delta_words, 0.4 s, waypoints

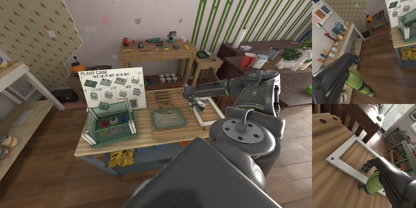R 292 597 485, 0 100 -1, 99 0 16, 40, tips 15 19 124, 23 74 125, 6 74 125, -10 40 66, -22 39 60. L -493 281 -144, 0 100 0, 63 0 -78, 96, tips 15 12 123, 21 -106 124, 4 -106 125, -13 -107 122, -28 -104 102. Base. Head -39 48. Camera 626, 0 74 67, 100 0 0

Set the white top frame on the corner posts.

R down 7 tipaway 0 close 2t500503500i500497500m500497500r500500500l501500500 L near 1
